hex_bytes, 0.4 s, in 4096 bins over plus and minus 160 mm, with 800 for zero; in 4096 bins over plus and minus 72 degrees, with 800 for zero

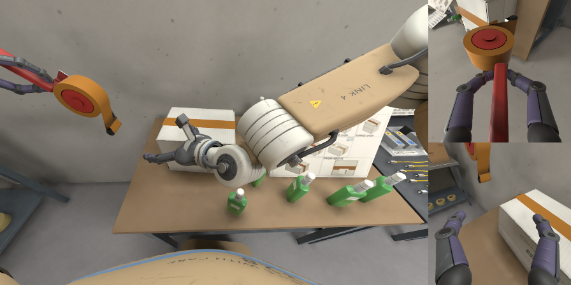R -121 295 269, -70 41 59, 65 0 76, 125, tips 0 -71 146, 0 71 147. L -447 180 371, 62 62 49, -70 71 -2, 15, tips 0 18 147, 0 -14 145. Base. Head 4 48. Camera 564, 0 75 67, 100 -1 0

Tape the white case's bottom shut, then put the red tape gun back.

7F88247F38008008000168008008008008008007FD7DF81E800800800FF58008008008007FE80D7FE80380B800800
